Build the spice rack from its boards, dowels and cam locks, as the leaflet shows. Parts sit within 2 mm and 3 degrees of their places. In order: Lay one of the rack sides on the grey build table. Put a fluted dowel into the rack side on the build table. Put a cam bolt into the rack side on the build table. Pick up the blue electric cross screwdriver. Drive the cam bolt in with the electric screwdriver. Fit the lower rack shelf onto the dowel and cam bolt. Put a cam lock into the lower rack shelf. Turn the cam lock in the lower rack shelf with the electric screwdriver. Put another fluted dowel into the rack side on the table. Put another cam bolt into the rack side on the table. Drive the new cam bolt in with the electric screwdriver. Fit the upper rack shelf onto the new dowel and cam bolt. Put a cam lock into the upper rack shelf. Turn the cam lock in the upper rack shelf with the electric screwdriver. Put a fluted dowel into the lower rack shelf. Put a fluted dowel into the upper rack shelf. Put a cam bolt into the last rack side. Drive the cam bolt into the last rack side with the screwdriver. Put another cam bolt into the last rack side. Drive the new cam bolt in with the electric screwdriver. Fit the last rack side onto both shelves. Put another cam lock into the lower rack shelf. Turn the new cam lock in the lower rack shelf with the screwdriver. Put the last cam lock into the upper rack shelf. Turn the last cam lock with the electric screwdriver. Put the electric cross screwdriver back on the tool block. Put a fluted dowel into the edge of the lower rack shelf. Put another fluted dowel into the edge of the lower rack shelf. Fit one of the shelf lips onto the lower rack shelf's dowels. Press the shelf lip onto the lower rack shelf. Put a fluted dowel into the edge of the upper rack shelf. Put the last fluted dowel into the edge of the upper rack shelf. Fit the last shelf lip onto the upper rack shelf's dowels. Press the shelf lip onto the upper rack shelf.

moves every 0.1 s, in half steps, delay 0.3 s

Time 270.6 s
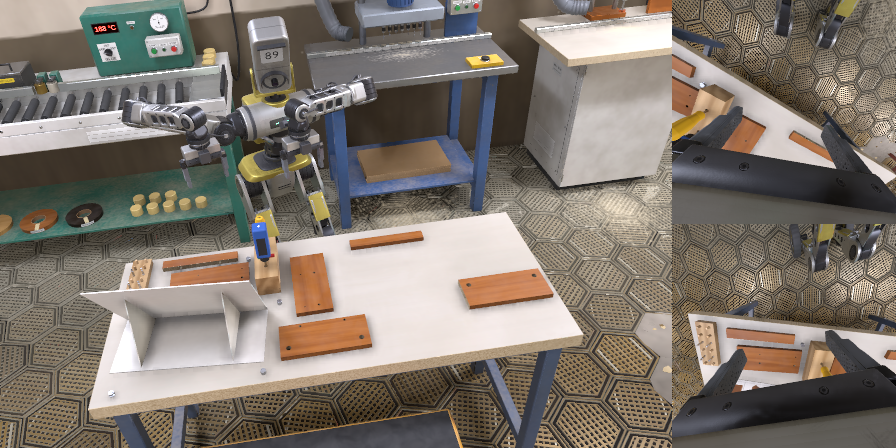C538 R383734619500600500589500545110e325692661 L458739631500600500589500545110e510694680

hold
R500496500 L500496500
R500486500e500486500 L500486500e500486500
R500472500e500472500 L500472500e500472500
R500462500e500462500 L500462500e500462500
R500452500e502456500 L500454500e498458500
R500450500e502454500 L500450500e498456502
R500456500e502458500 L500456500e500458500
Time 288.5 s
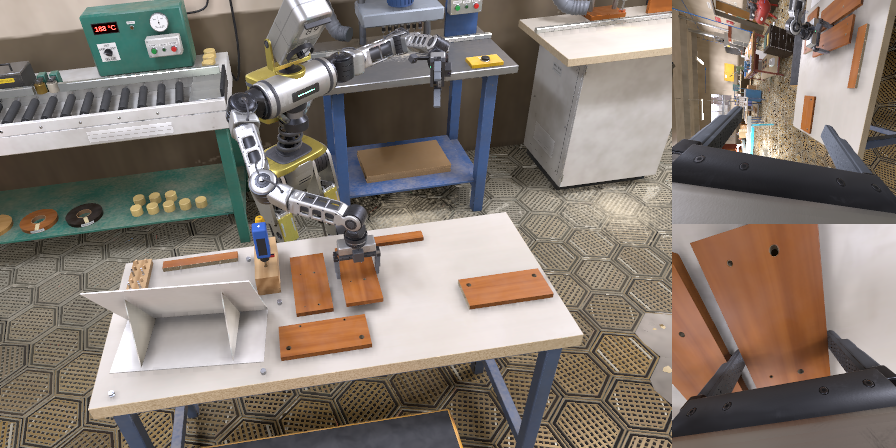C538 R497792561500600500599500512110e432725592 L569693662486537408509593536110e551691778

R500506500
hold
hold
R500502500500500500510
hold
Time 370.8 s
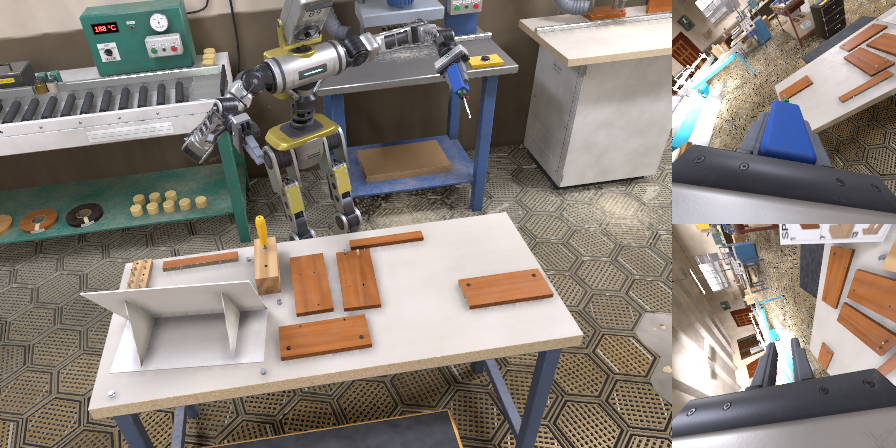C538 R439694577551536422483593532020e369725657 L594697684512541409427566520042e573692803

B566504568
B567505570
B567505570
B566504568
B564504566
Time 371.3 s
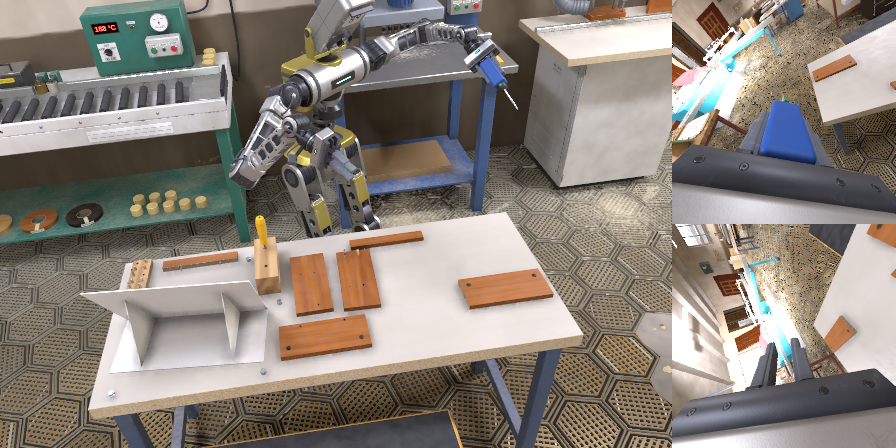C538 R505694552569536437475593526020e415725613 L628697694534541415425566501042e577692803

R498500501 L498498501 B560504563
B556503558
L498498501500500500500 B550502552
B543502545
R496498500 B536501537
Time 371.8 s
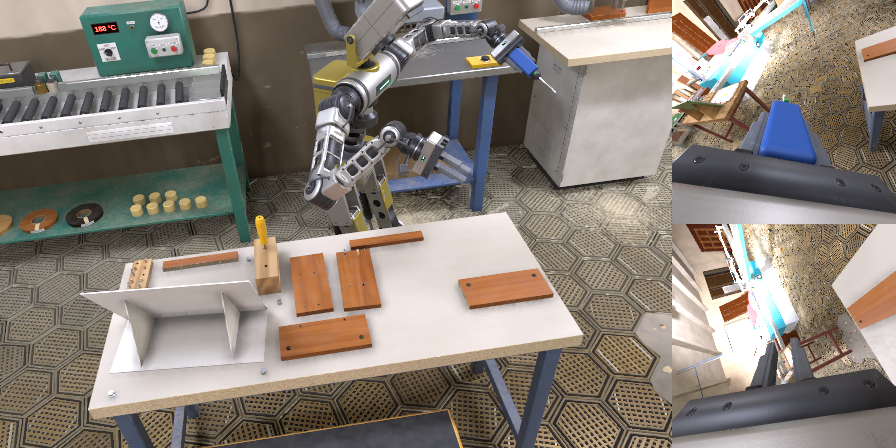C538 R570694544581536455470593520020e474725580 L656697711553541426426566483042e582692806

B528501529
B520500520
R495498498 L497496499 B511500511
L497496497
hold
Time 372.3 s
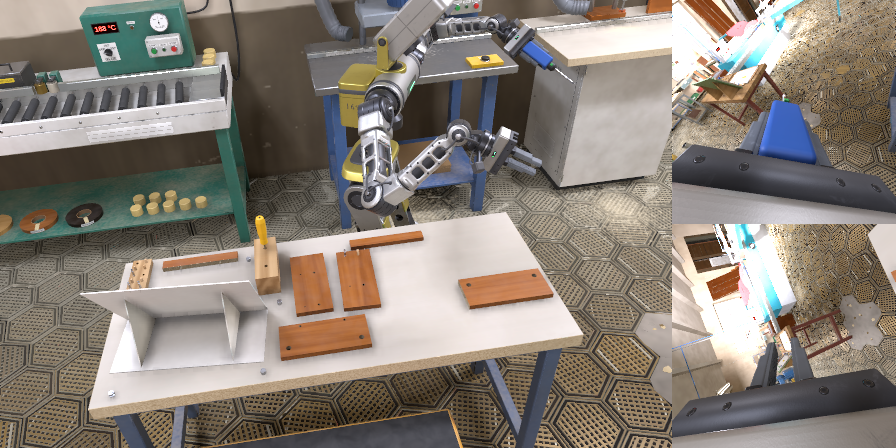C538 R617694548588536469467593514020e515725567 L674697727565541436430565471042e584692808

hold
hold
R500502500
hold
hold
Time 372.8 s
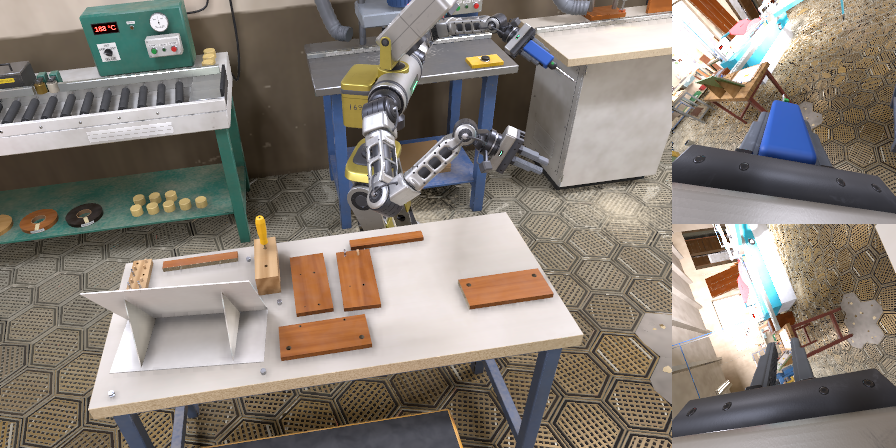C538 R620694548588536470467593514020e519725566 L674697728566541437431566470042e585692808

hold
R497522493517498514540
R494544487534496526540
R494554487539500533540
R495560489540504535540
R496566491540510535536
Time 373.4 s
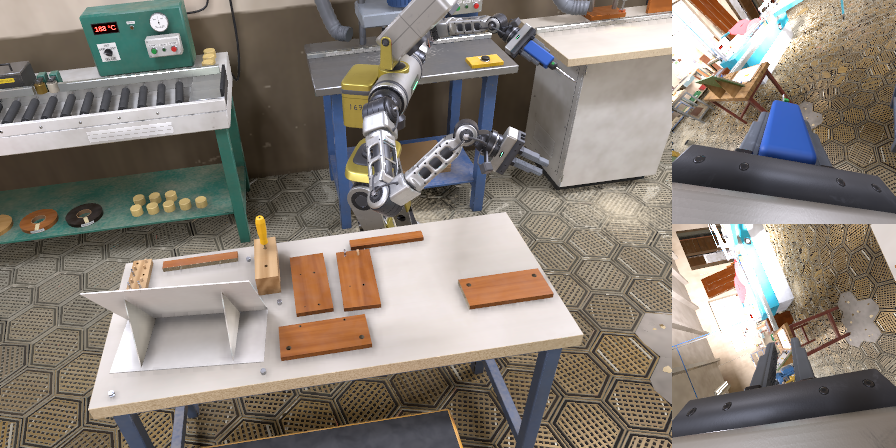C538 R620695548588538471465592515021e520723566 L675697728566541437430565470042e585692808

R497572493538516536500
R499582492534524533500
R500590491532528532500
R500600491531532530500
R498610490528536529500
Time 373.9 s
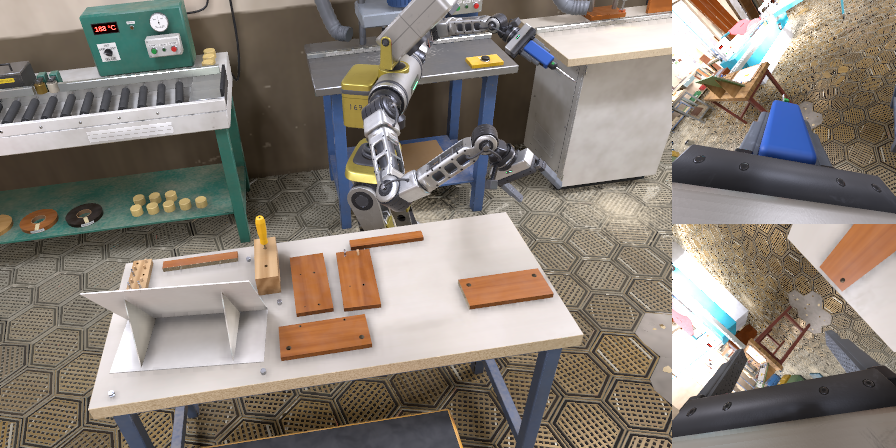C538 R619714545567574490440561552110e527718564 L675697728566541437430566470042e585692808

R493618490524536529500
R491618489521538528500
R485616491518540529500
R479610496514540531500
R475594503509538535500
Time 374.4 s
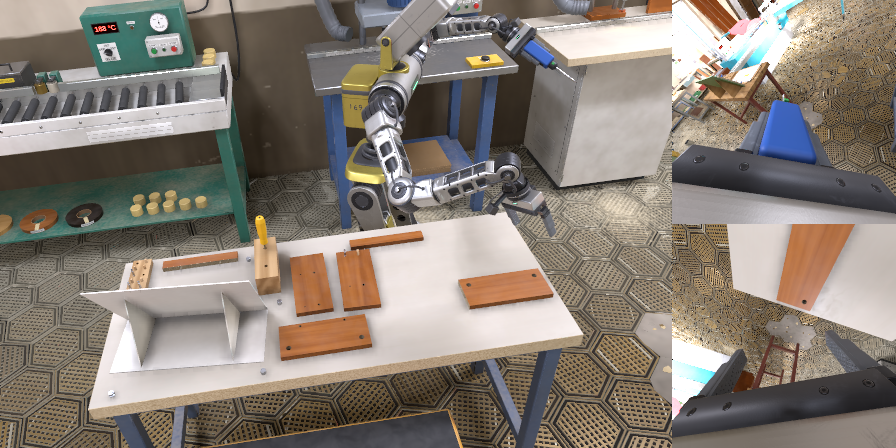C538 R618743542541591497449525583110e534723566 L675697728566541437430565470042e585692808

R475580507506536537500
R477576508504528529500
R482576508502518519500
R489568505500508511500
R496554502
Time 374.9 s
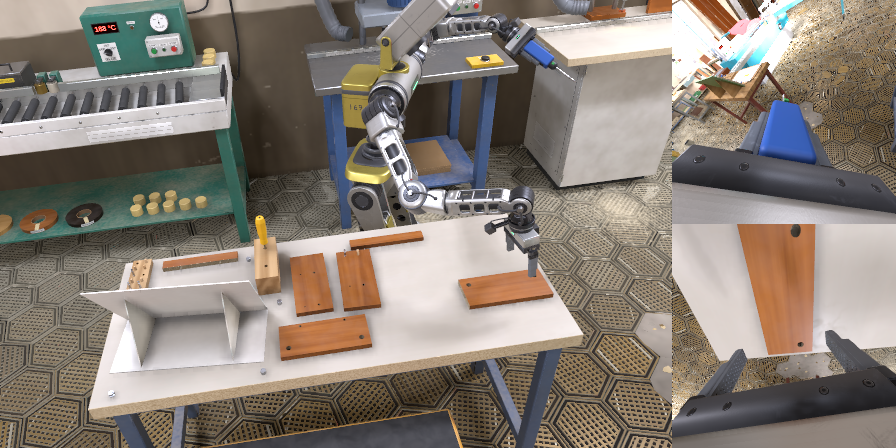C538 R612771542509600500480502598110e543728571 L675697728566541437430565470042e585692808

R500530500
hold
hold
hold
hold
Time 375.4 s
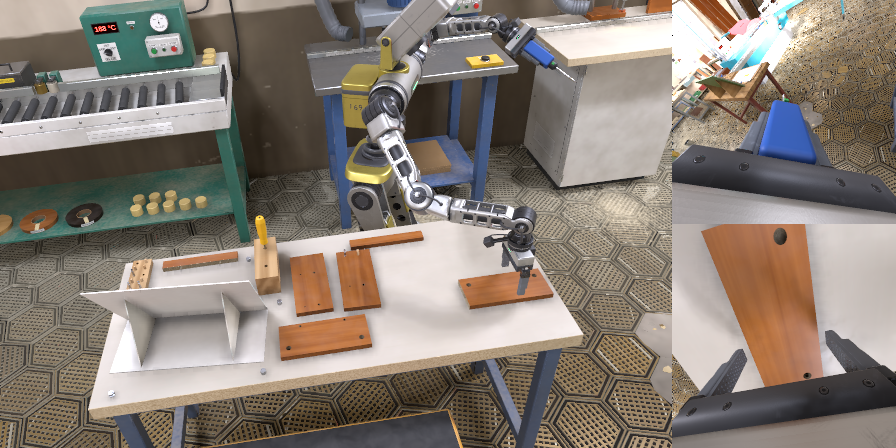C538 R610787543499600500488500599110e546732575 L675697728566541437430565470042e585692808

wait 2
R486502493506500499500
R474504486512500501500
R474510486512500501500
R485514491507500501500
R492516497
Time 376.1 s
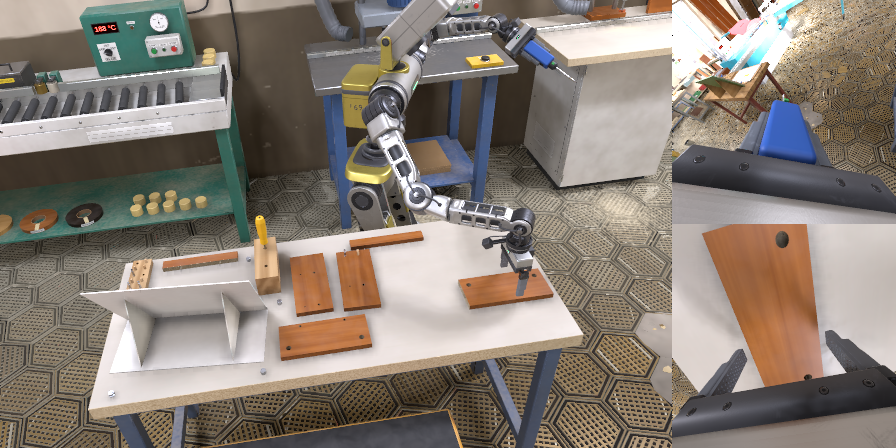C538 R608788542500600503488497599110e545732575 L675697728566541437430565470042e585692808

R497516499
R499514498
R500510500
R500504504
R500502509
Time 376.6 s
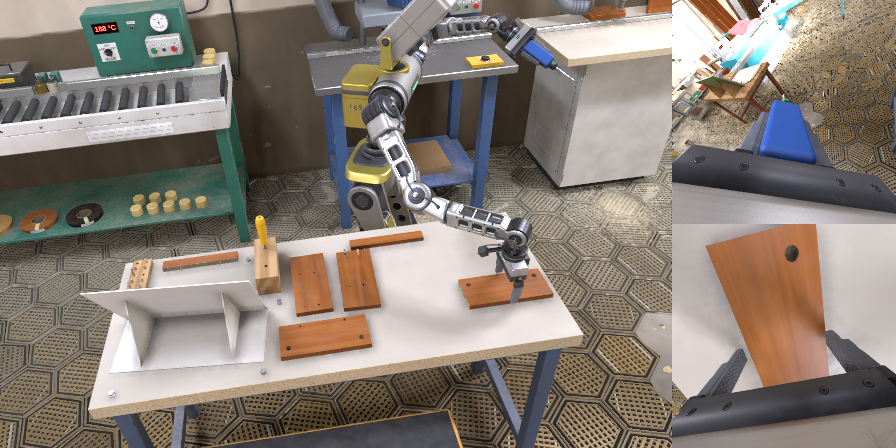C538 R605792540499600508488492599110e545732574 L675697728566541437430565470042e585692808

R499500507
R498500505
R499502503495500498500
R499504503490500498500
R499506503490500498500
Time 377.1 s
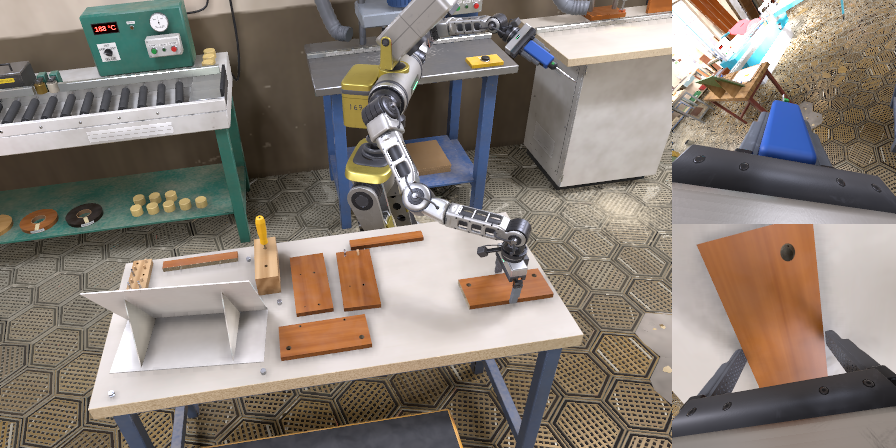C538 R605793542499600508488492599110e544733575 L675697728566541437430565470042e585692808

R501506502493500499500
R501508502496500500500
R501512502
R498514501
R498514501
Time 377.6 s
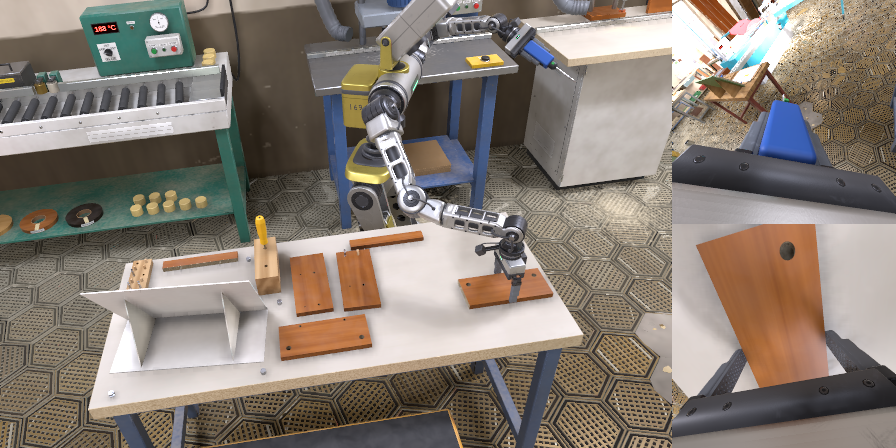C538 R605794542500600500488500599110e541734575 L675697728566541437430565470042e585692808

R498512501
hold
hold
hold
R498512501
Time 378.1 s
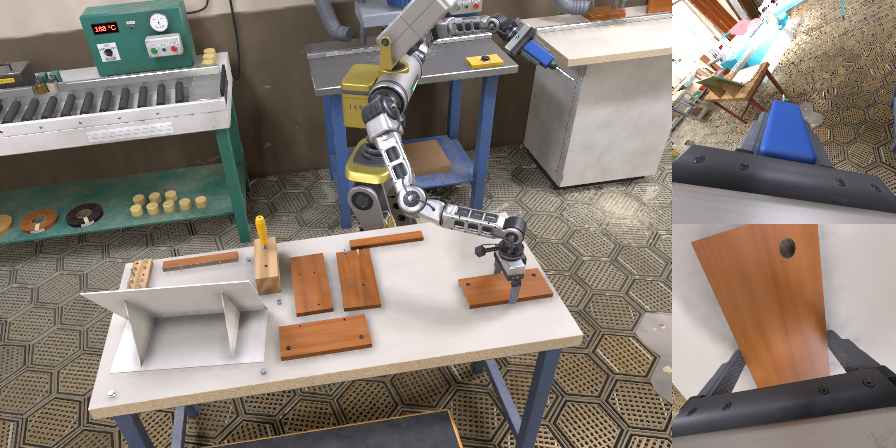C538 R605795542501600499488501599110e541735575 L675697728566541437430565470042e585692808

R498514501
R500508500
R500502500
R500498500
hold
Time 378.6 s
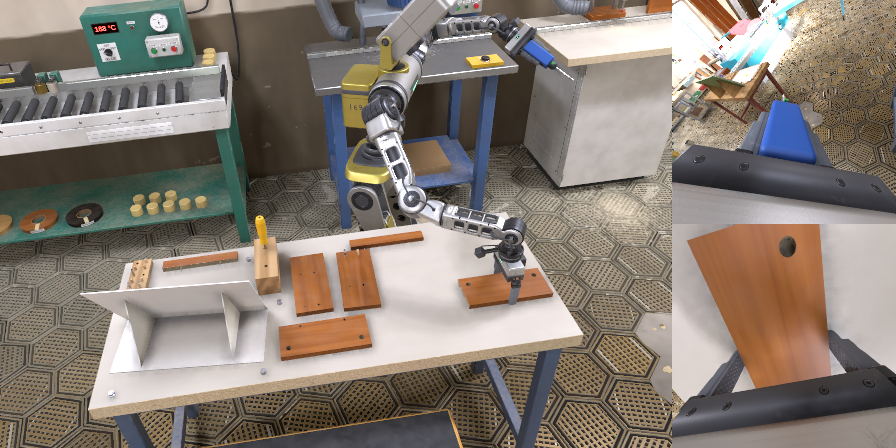C538 R605796542501600500488500599110e541735576 L675697728566541437430565470042e585692808

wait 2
R500498500500500500490
R500498500500500500490
R499498498500500500490
hold
R500496500
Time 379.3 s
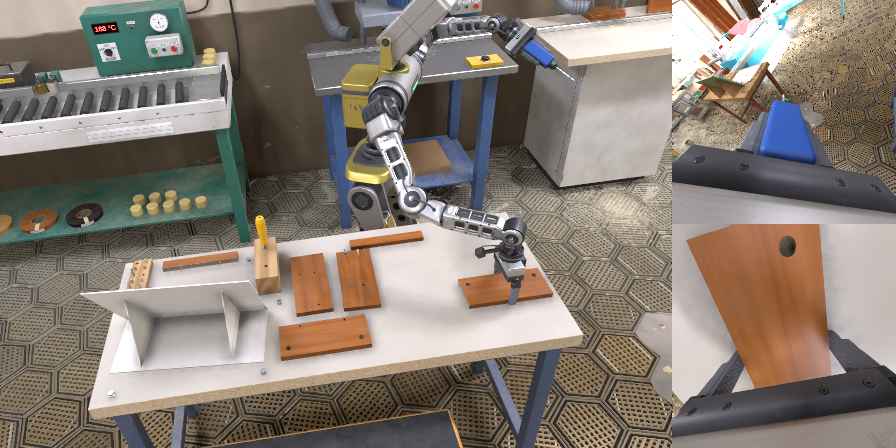C538 R605796542500600500488500599110e541735576 L675697728566541437430565470042e585692808

R500484500
R500468500
R499448503501502497500
R497432508505506491500
R497428512515518480500
R499432518524528470500
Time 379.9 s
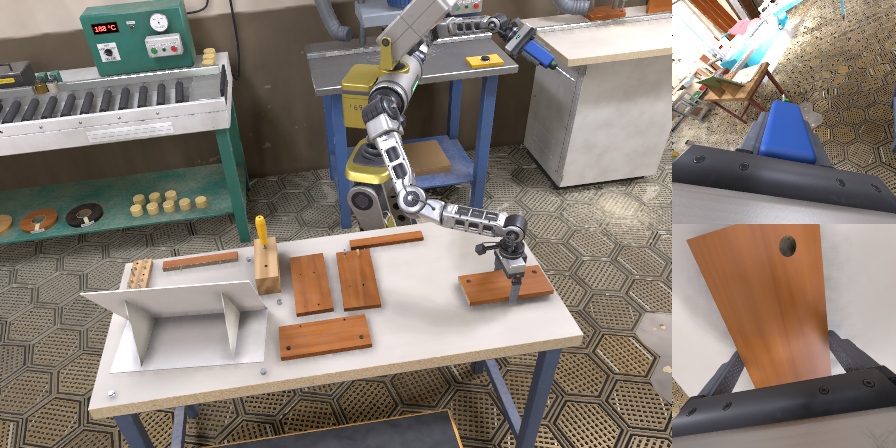C538 R605793542500600500488500599110e540735575 L675697728566541437430565470042e585692808

R502434523528532465500
R503430525529534467500
R504424529530536469500
R507418530533536472500
R508410532535536475500e484518514
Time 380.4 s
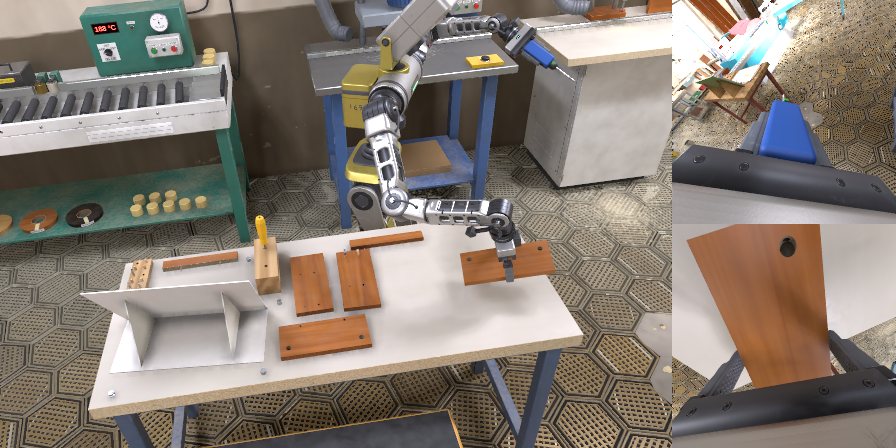C538 R605775546523597513506485599110e529734572 L675697728566541437430565470042e585692808

R512404532536536477500
R515400533534536478500
R517398532535536480500
R521394532537538481500
R525390531537538481500
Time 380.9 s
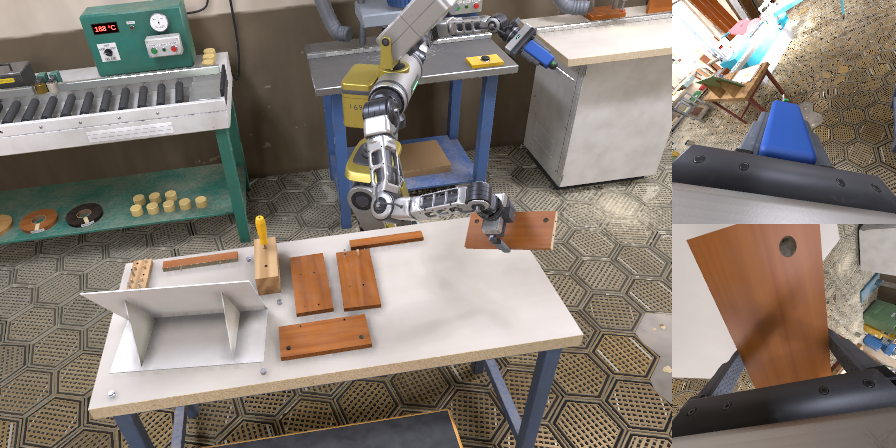C538 R607751555554580527531451582110e522738574 L675697728566541437430566470042e585691808

R529388531536538482500
R531390530534540483500
R533394529532540483500
R533402529530536484500
R526420523524530485500
